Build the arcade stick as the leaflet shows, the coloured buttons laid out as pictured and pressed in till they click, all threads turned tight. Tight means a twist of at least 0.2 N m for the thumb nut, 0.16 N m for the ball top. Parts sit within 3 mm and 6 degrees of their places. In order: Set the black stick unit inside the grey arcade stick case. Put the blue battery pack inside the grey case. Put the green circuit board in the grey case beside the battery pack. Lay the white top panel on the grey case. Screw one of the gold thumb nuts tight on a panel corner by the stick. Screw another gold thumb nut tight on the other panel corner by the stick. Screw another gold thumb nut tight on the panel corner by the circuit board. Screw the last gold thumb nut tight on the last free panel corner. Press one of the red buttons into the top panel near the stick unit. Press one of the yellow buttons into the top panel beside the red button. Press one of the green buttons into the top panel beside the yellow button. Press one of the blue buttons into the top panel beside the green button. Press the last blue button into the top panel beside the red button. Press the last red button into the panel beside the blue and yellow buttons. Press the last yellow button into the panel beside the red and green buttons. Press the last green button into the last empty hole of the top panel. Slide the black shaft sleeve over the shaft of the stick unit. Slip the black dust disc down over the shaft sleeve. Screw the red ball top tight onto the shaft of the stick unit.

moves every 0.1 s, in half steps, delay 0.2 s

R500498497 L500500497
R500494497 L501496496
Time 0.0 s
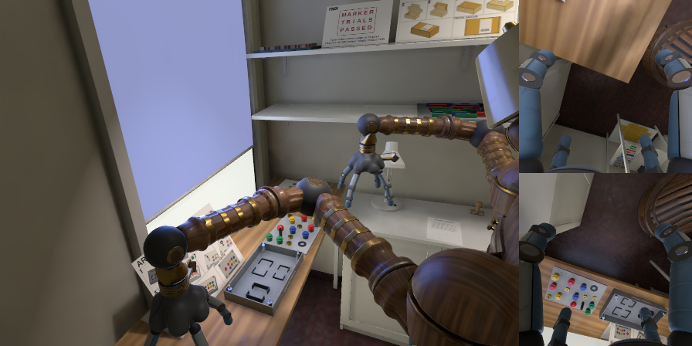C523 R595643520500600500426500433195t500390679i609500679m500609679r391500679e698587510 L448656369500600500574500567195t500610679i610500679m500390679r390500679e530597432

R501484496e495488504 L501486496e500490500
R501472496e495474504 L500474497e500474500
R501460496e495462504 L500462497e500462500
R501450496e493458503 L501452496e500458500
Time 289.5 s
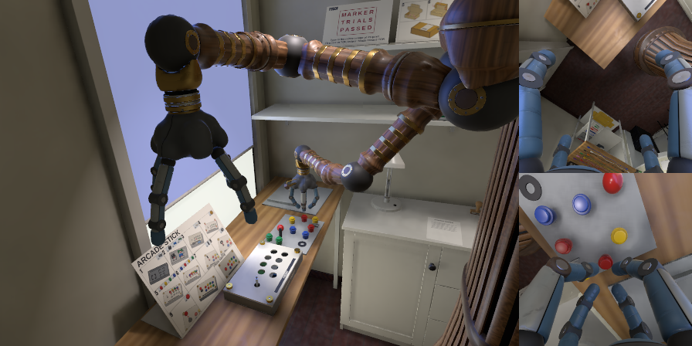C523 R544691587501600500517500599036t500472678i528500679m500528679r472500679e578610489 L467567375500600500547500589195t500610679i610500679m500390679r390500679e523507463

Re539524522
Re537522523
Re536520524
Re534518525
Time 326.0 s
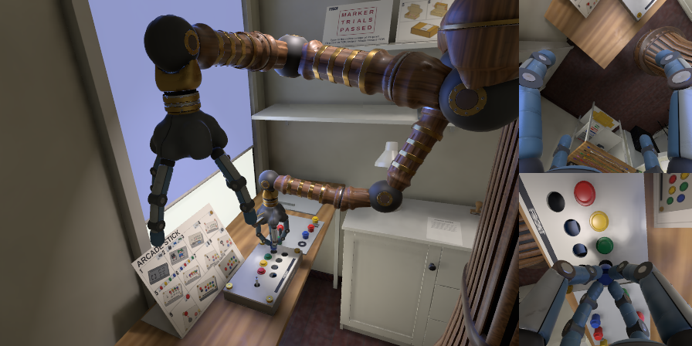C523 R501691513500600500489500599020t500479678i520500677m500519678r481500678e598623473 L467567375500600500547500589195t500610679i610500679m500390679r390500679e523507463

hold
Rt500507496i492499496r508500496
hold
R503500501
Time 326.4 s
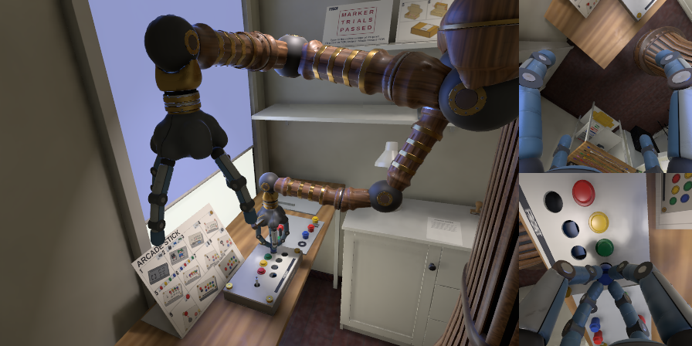C523 R501693514500600500489500599020t500479678i520500677m500519678r481500678e598623473 L467567375500600500547500589195t500610679i610500679m500390679r390500679e523507463

hold
R504500502
hold
hold
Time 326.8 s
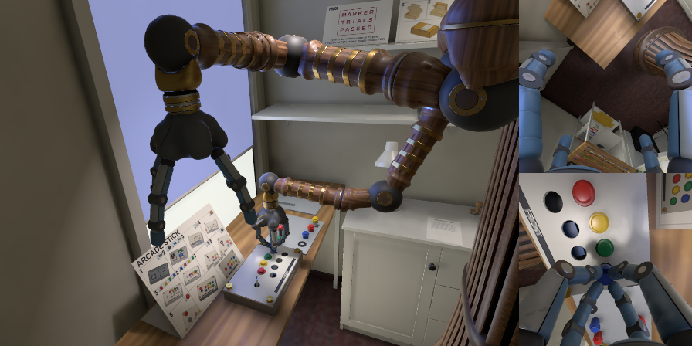C523 R501693513500600500489500599020t500480677i520500677m500519678r481500678e598623473 L467567375500600500546500589195t500610679i610500679m500390679r390500679e523507463

hold
R503510501
R501522502
R501526502
R503524501
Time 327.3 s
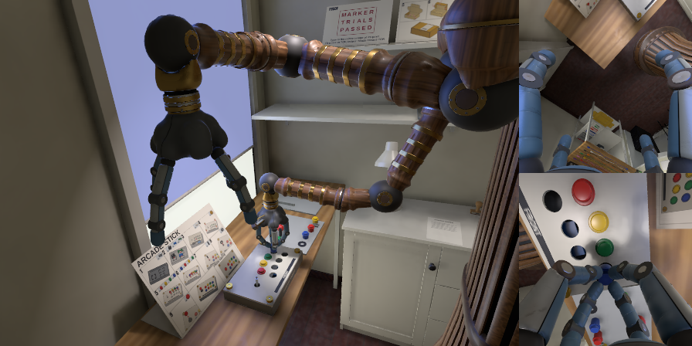C523 R501694514500600500489500599020t500480677i520500677m500519678r481500678e598623474 L467567375500600500547500589195t500610679i610500679m500390679r390500679e523507463

R503522501
R503516501
R503512501
R503510501
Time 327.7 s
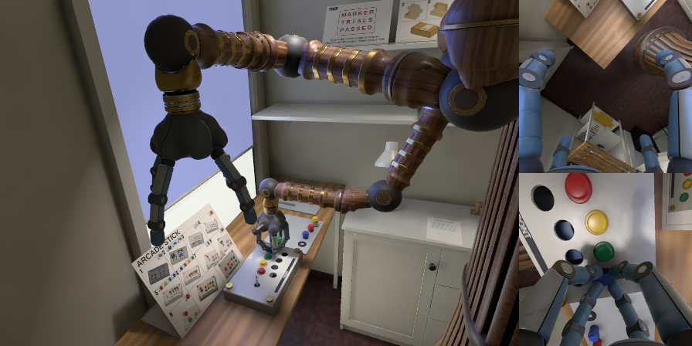C523 R501699514500600500489500599020t500479678i519500677m500519678r481500678e598623474 L467567375500600500547500589195t500610679i610500679m500390679r390500679e523507463

R503506501
R503500501
R503494501
R503490501
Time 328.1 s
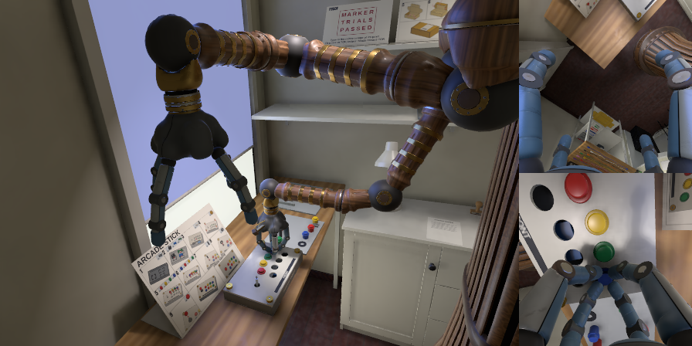C523 R501700514500600500489500599020t500479678i520500677m500519678r481500677e598623474 L467567375500600500547500589195t500610679i610500679m500390679r390500679e523507463

R503490501
hold
hold
hold
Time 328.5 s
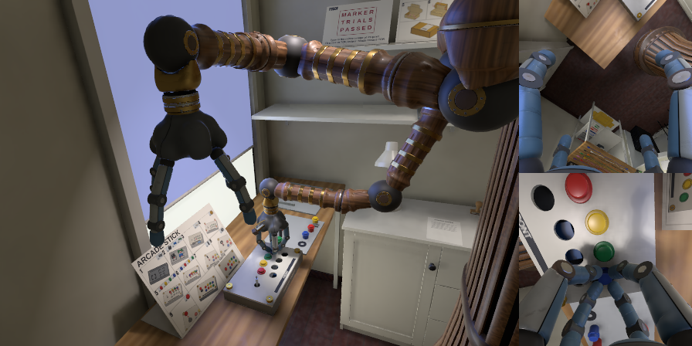C523 R501699514500600500489500599020t500479678i520499678m500519678r481500678e598623474 L467567375500600500547500589195t500610679i610500679m500390679r390500679e523507462

Rt500502499i498500499m501498499r504499498
Rt500496502i502500501m500503501r498500501
Rt500494503i504500502m500504502r496500502
Rt500495502i505500502m500505502r495500502
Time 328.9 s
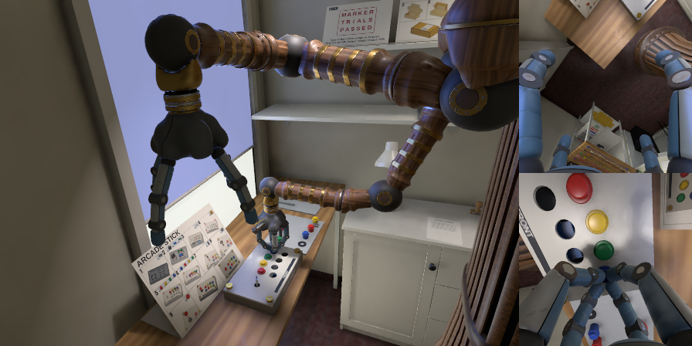C523 R501698514500600500489500599009t500485674i516499675m500514675r485500676e598623474 L467566375500600500547500589195t500610679i610500679m500390679r390500679e523507463

Rt500496501i505500501m500504501r494500502
Rt500496500i504500500m500504500r493500502
Ri504500500m500504500r492500502
Rr494500501
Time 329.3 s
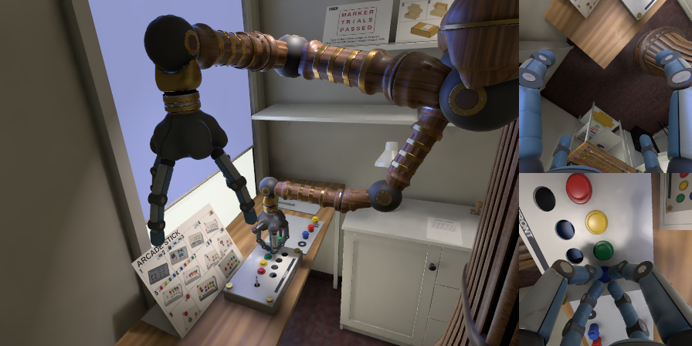C523 R501698514500600500489500599020t500479677i520499677m500519677r484500676e598623474 L467567375500600500547500589195t500610679i610500679m500390679r390500679e523507463

Rt500497501i504501501m500505501r495500501
Rm500505502
R503494501t500497502i503501502
R503478501i502500501m500503501r498500501
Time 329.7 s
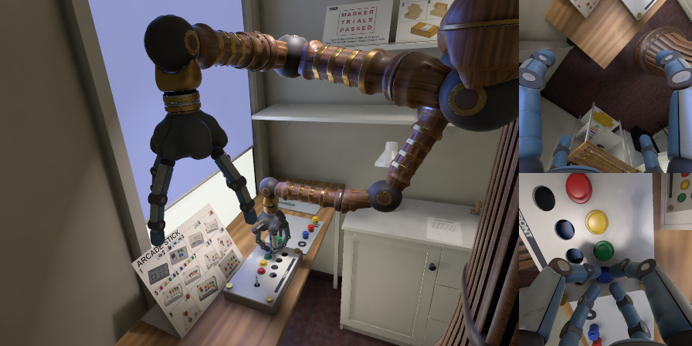C523 R501698514500600500489500599027t500476677i524499677m500523677r475500678e598623474 L467567375500600500547500589195t500610679i610500679m500390679r390500679e523507463

R508462504t500498501i502500501
R530462526m500502500e509504499
R554474548i501500500r499500500
R571488563500498500500
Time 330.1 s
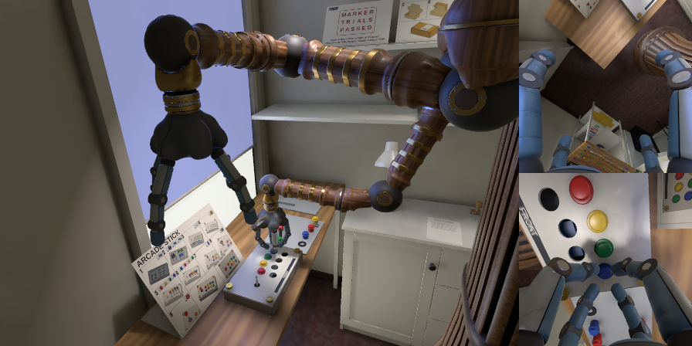C523 R501694514500600500489500599034t500473679i527500679m500527679r473500679e599623474 L467567375500600500547500589195t500610679i610500679m500390679r390500679e523507463

R579496570500496500500
R582500575
R581502573499498498500
R580502572
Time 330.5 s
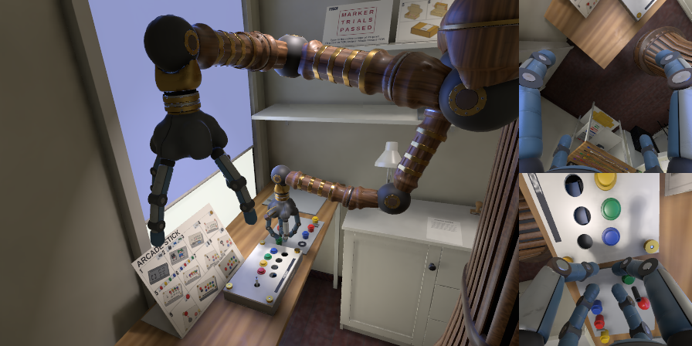C523 R515690526499600500487500599036t500472679i528500679m500528679r472500679e608628478 L467567375500600500547500589195t500610679i610500679m500390679r390500679e523507462

R579502570502498499500
R571514563502496499500
R559528552
R536536529
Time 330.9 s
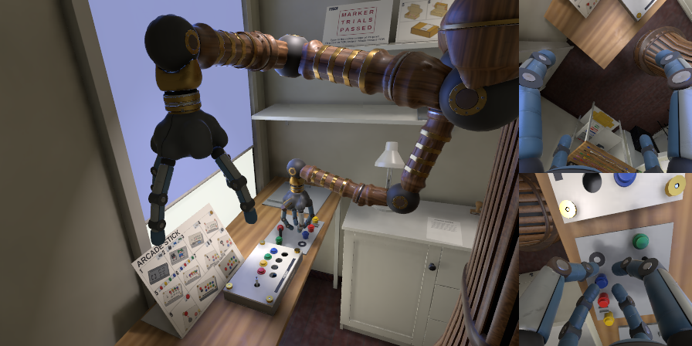C523 R532691542499600500485500599036t500472679i528500679m500528679r472500679e619632484 L467567375500600500546500589195t500610679i610500679m500390679r390500679e522507462

R515538512500500500500
R504524502
R502506499
hold
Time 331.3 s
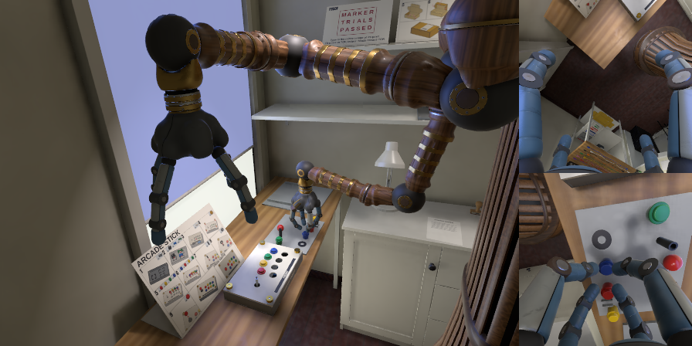C523 R540698550500600500484500599036t500472679i528500679m500528679r472500679e624633487 L467566375500600500546500589195t500610679i610500679m500390679r390500679e522507462

hold
hold
hold
hold
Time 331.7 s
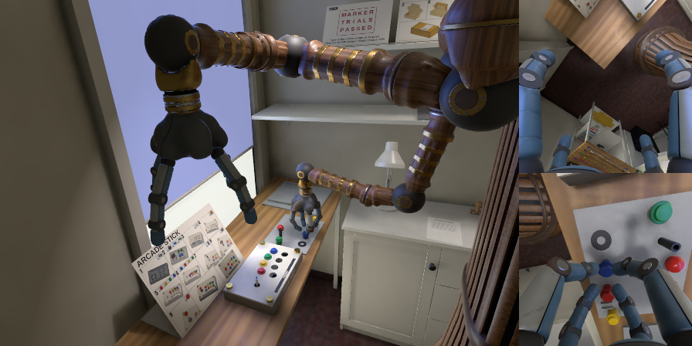C523 R540699550500600500484500599036t500472679i528500679m500528679r472500679e624633487 L467567375500600500547500589195t500610679i610500679m500390679r390500679e523507463

R501498497
hold
hold
hold
R502510499
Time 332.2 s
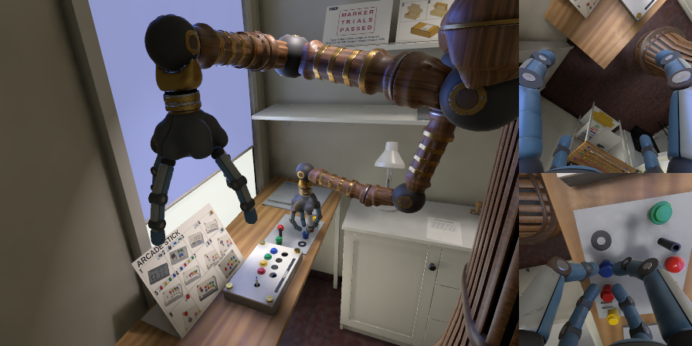C523 R540699550500600500484500599036t500472679i528500679m500528679r472500679e624633487 L467567375500600500547500589195t500610679i610500679m500390679r390500679e523507463

R500522500
R500526500
R502524499
R502514499
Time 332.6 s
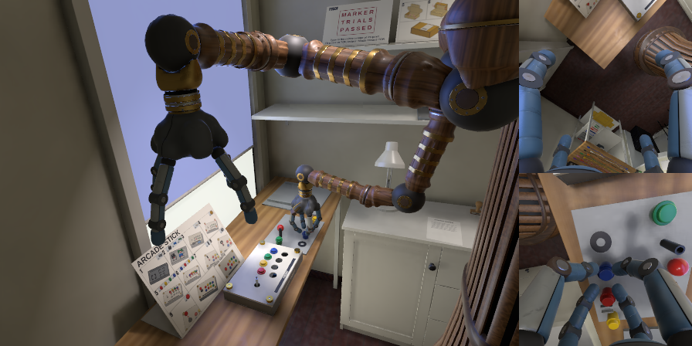C523 R540702550500600500484500599036t500472679i528500679m500528679r472500679e624633487 L467566375500600500547500589195t500610679i610500679m500390679r390500679e523507463

hold
hold
Rt500503500i497500500m500497500r503500500
Rt500505500i495500500m500495500r505500500
Rt500505500r505500500
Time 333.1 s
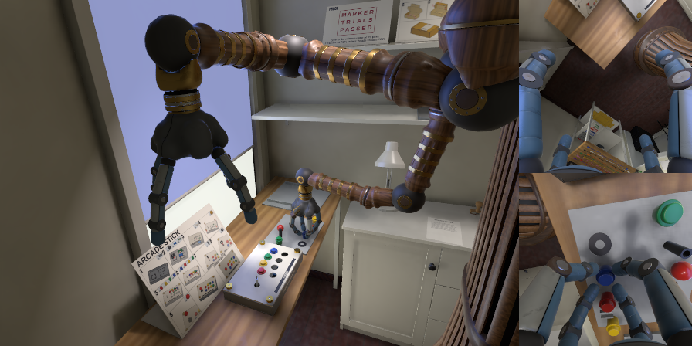C523 R540705550500600500484500599036t500472679i528500679m500528679r472500679e624633487 L467566375500600500547500589195t500610679i610500679m500390679r390500679e523507463

Rt500505500i495500500m500495500r505500500
Rt500505500i495500500m500495500r505500500
Rt500505500i495500500m500495500r506500500
Rt500502498i497500498m500497498r504500498
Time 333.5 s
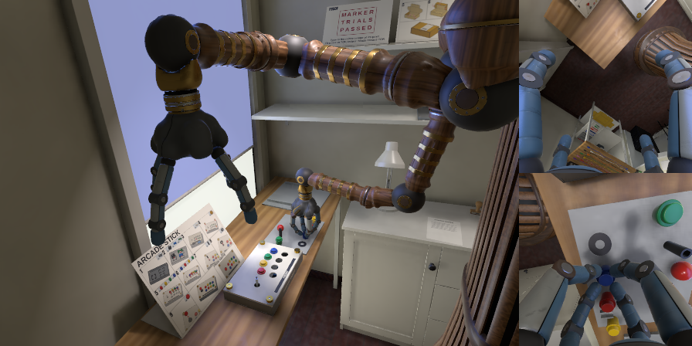C523 R540705550500600500484500599025t500478679i523500679m500523679r477500679e624633487 L467567375500600500547500589195t500610679i610500679m500390679r390500679e523507463

Rt500505496i493500495m500492495r508500495
Ri493500495
Ri493500496
Rt500505498i492500497m500492496r507501497
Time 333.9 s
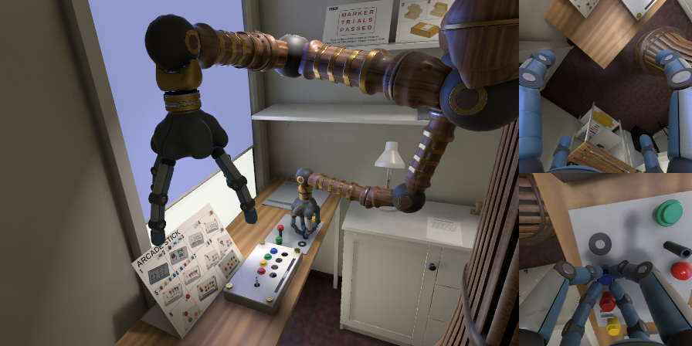C523 R540705550500600500484500599021t500480678i521500678m500521678r480500678e624633487 L467567375500600500547500589195t500610679i610500679m500390679r390500679e523507463

Rt500506497i491500496m500491495r507501496
Rt500507497i491500496m500490495r508500496
R504496499
R504478499
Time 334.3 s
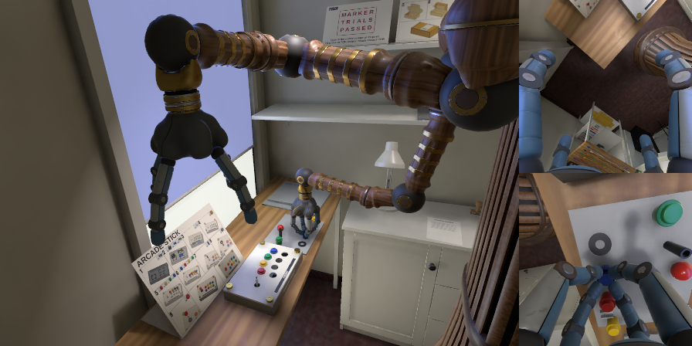C523 R540705550500600500484500599020t500480678i519500678m500520678r481500678e624633487 L467567375500600500547500589195t500610679i610500679m500390679r390500679e523507463

R501456497
R494432487e479494490
R486420473
R471430447499498498500
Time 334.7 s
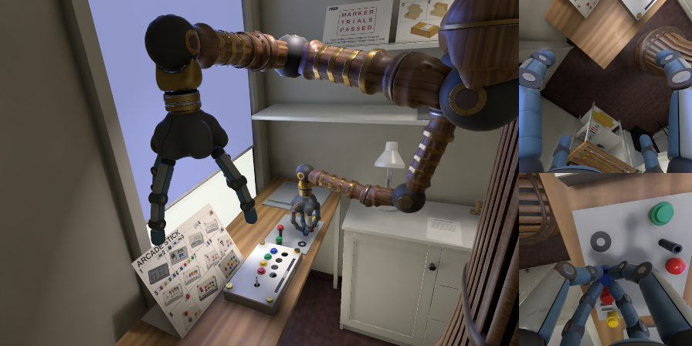C523 R540698549500600500484500599020t500481678i519500678m500520678r481500678e625633487 L467566375500600500547500589195t500610679i610500679m500390679r390500679e523507463

R460450426499496498500
R452472412
R449490404500498500500
R448498402500496500500
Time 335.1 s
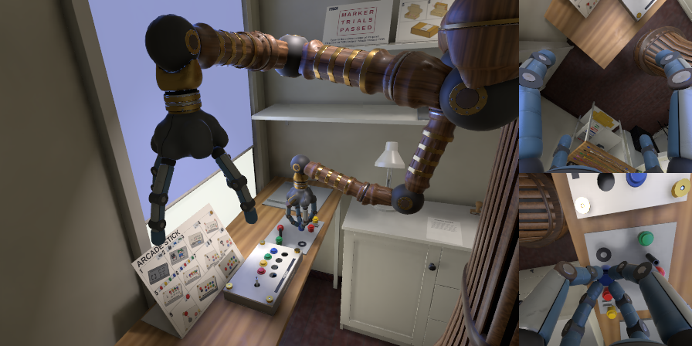C523 R533685537499600500482500598019t500481678i519500678m500520678r481500678e622632483 L467566375500600500546500589195t500610679i610500679m500390679r390500679e523507463

R449498404
R449498404498496501500e464486464
R450498406
R448498405500496500500
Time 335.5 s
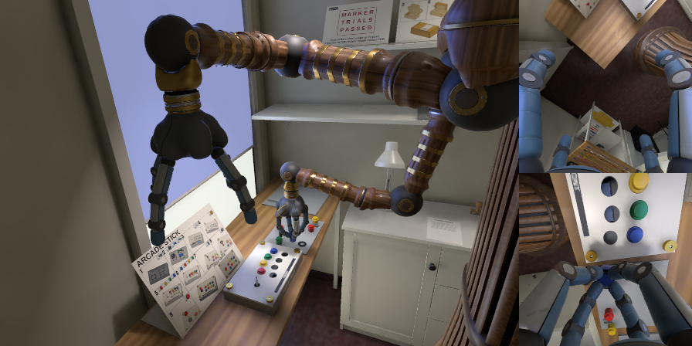C523 R521685516500600501480499598019t500481678i519500678m500520678r481500678e618631478 L467567375500600500547500589195t500610679i610500679m500390679r390500679e523507463

R449498407500496500500
R449498404498496501500
R452500407
R457510418498498501500
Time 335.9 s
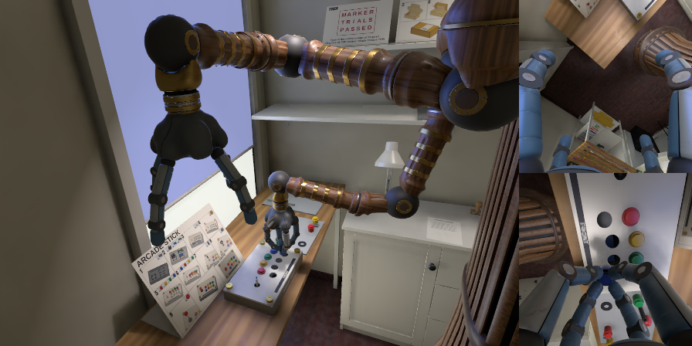C523 R509685495500600500477500597019t500481678i519500678m500520678r481500678e610628471 L467567375500600500547500589195t500610679i610500679m500390679r390500679e523507463

R467522433500496500500
R481532462
R495534489499500503500
R504522502
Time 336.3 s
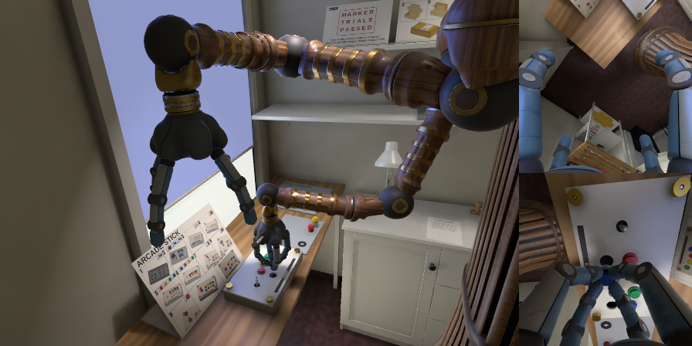C523 R499689478501600500475500597020t500481678i519500678m500520678r481500678e603624464 L467567375500600500547500589195t500610679i610500679m500390679r390500679e523507463

hold
hold
R503500501
R503502501t500507496i491498495m501491495r508501496
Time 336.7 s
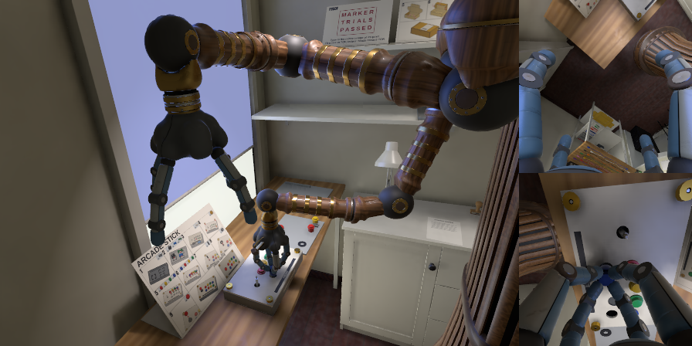C523 R499693478500600500475500597020t500481678i519500678m500520678r481500678e603623464 L467567375500600500547500589195t500610679i610500679m500390679r390500679e523507463

R501512502
R501522502
R501526502
R503526501
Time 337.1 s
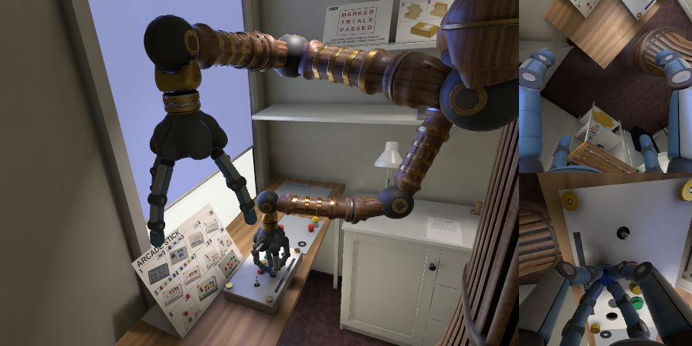C523 R499695478500600500475500597020t500481678i519500678m501520678r481500678e603624464 L467567375500600500546500589195t500610679i610500679m500390679r390500679e523507463

R503522501
R504516499
R504512499i492500496r509500496
hold
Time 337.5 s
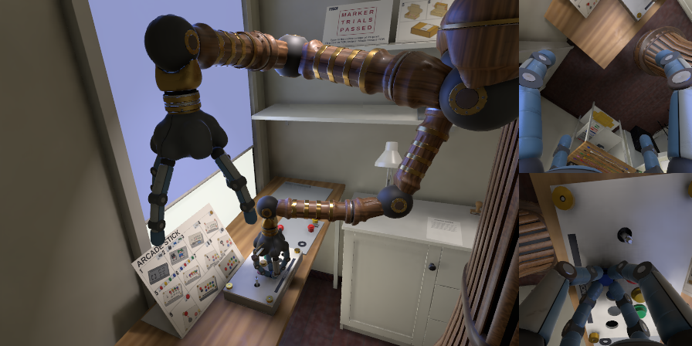C523 R499699478500600500476500597020t500481678i519499677m501520678r480500678e602623465 L467566375500600500547500589195t500610679i610500679m500390679r390500679e523507463

R503506501
R503500501
R503496501
R504490499
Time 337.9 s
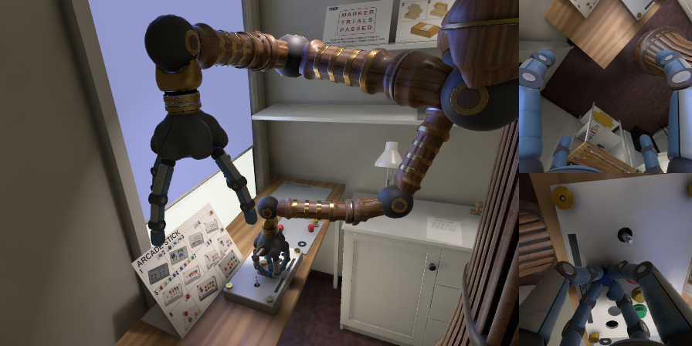C523 R499699478500600500476500597020t500481678i519499677m501521678r481500678e602623465 L467567375500600500547500589195t500610679i610500679m500390679r390500679e523507463

Ri491501496m500490496r508499496
hold
hold
hold
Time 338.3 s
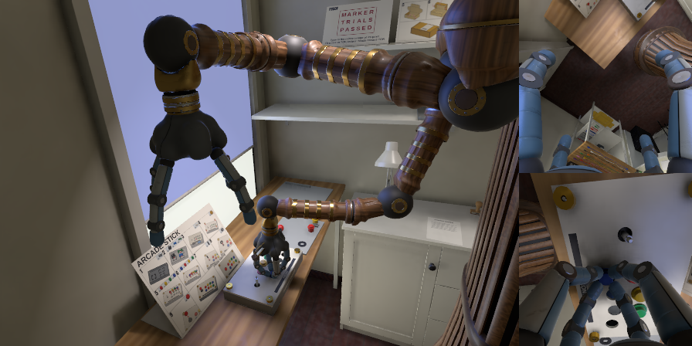C523 R499699478500600500475500597020t500481678i520499678m501521678r480500678e603624465 L467567375500600500547500589195t500610679i610500679m500390679r390500679e523507463

Rt500504498i493501497m499492496r507500497
Rt500499500i499500500m500498499r501500500
Rt500495502i505500502m500504502r496501502
Rt500495502i506500502m500506502r494501502
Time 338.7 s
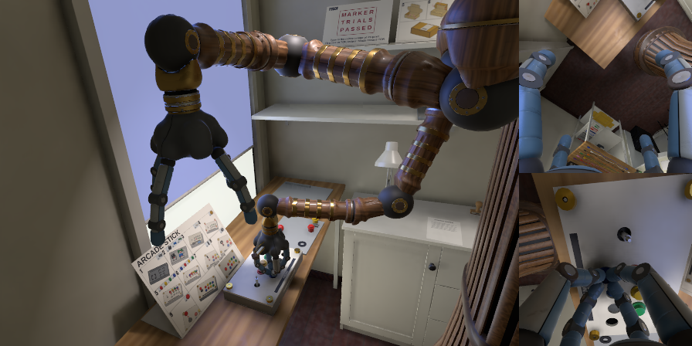C523 R499698478500600500475500597011t500486675i515500676m501516676r484499676e603624465 L467566375500600500547500589195t500610679i610500679m500390679r390500679e523507463

Rt500496502i506500502m500507502r493501502
Rt500496501i505500501m500507502
Rt500494500i506500500m500510502r494500500
Rt500494500i505500500m500509501r495500500
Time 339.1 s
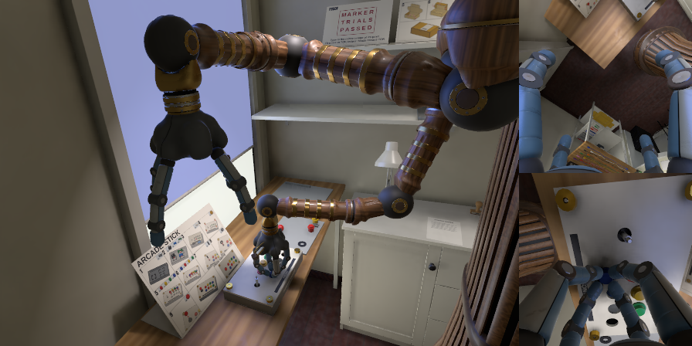C523 R499698477500600500475500597020t500480678i521500678m501520677r479500678e603624465 L467567375500600500546500589195t500610679i610500679m500390679r390500679e523507463

Rt500495501i504500501m499504501
Rr497500501
R503494501
R503478501i501500500
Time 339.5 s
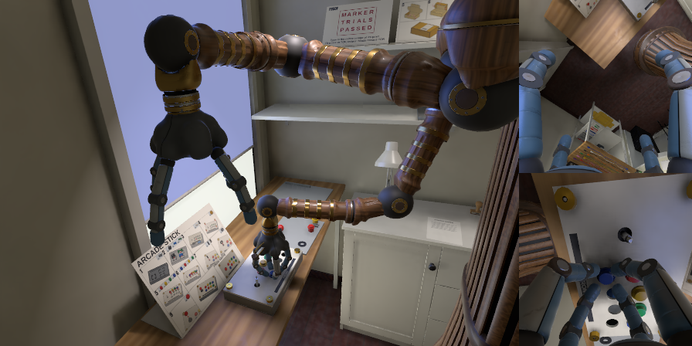C523 R499698478500600500475500597036t500473678i526500679m500529679r474500678e603624465 L467567375500600500547500589195t500610679i610500679m500390679r390500679e523507463

R504462507t500499500i501500500e494496492
R520460533500498500500r499500500
R535466559500496500500
R548482578500494500500
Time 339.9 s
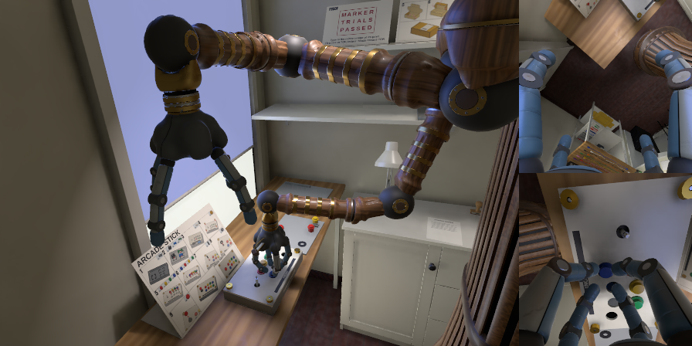C523 R499693479499600500475500597036t500472679i527500679m500528679r473500679e603624464 L467567375500600500547500589195t500610679i610500679m500390679r390500679e523507463

R556496590499494498500
R558500596499494498500
R556500593
R554500591502496499500
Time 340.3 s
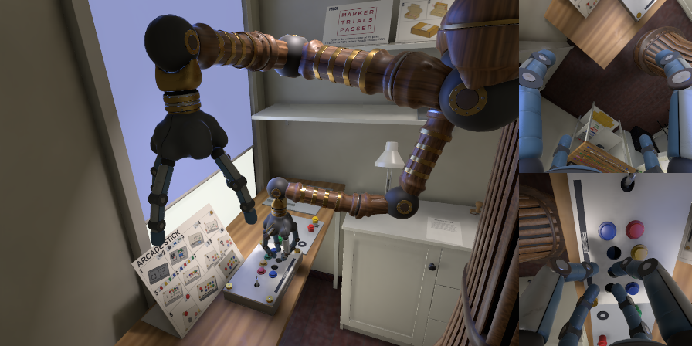C523 R509690496499600500471500596036t500472679i528500679m500528679r472500679e610628470 L467567375500600500547500589195t500610679i610500679m500390679r390500679e523507463

R554500591502494499500
R554500591500494500500
R554500591500494500500
R556500593502494499500
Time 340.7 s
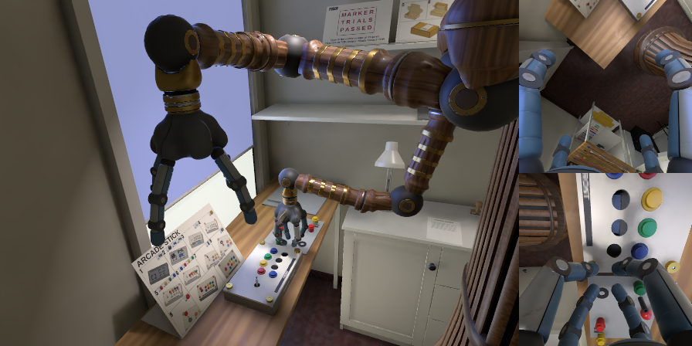C523 R521690516500600500467500594036t500472679i528500679m500528679r472500679e618631478 L467567375500600500547500589195t500610679i610500679m500390679r390500679e522507462

R556498593502494499500e506502515
R554498591500494500500e500500514
R553500589500494500500
R556500590502494499500
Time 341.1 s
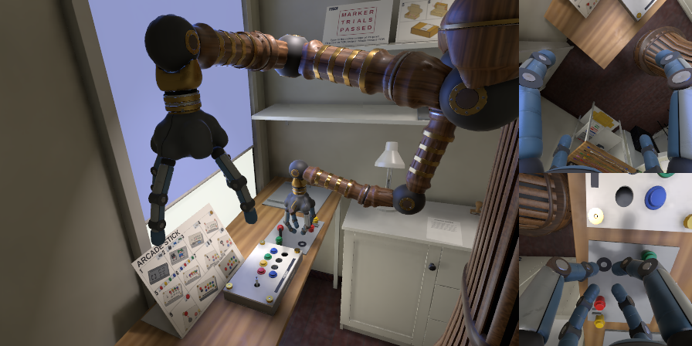C523 R533690537500600500462500593036t500472679i528500679m500528679r472500679e623633483 L467567375500600500547500589195t500610679i610500679m500390679r390500679e522507462

R554502587502494499500
R548514578
R538530564500496500500
R523540538
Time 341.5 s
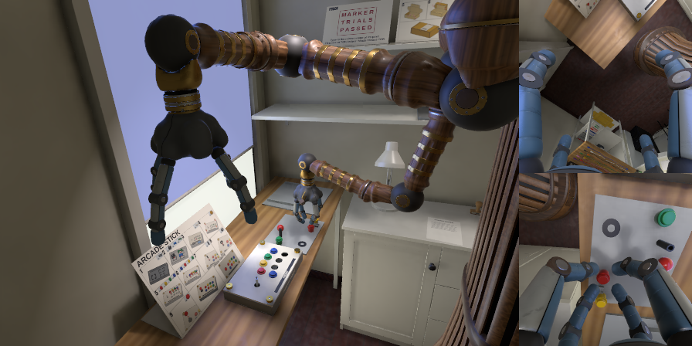C523 R545690556500600499458501591036t500472679i528500679m500528679r472500679e624633488 L467566375500600500547500589195t500610679i610500679m500390679r390500679e523507463

R510538515503500501500
R503522501
R502506496
hold
